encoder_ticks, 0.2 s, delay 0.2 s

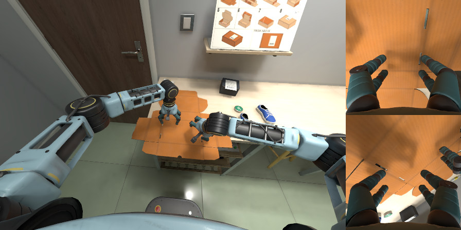R joints 69 45 -89 120 42 -74 33, 477 -103 61, 48 10 -87, 56 73 39, 70, tips 19 -43 131, 19 43 131, -19 43 131, -19 -43 131. L joints 76 16 -89 67 79 -83 -38, 542 62 37, 0 0 -100, 0 100 0, 70, tips 19 43 131, 19 -43 131, -19 -43 131, -19 43 131. Torso joints 678. Base. Camera 131 7 574, 64 6 -76, 9 -100 0
2833,2561,1031,3417,2530,1209,2420,70,19,-43,131,19,43,131,-19,43,131,-19,-43,131,2918,2226,1037,2814,2946,1107,1619,70,19,43,131,19,-43,131,-19,-43,131,-19,43,131,678,0,0,2048

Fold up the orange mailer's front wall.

2646,2386,985,3560,2157,895,3009,70,20,-43,132,19,44,131,-19,44,131,-19,-44,132,2917,2227,1037,2814,2945,1109,1618,70,19,44,131,19,-43,131,-19,-43,131,-19,43,131,678,0,0,2048
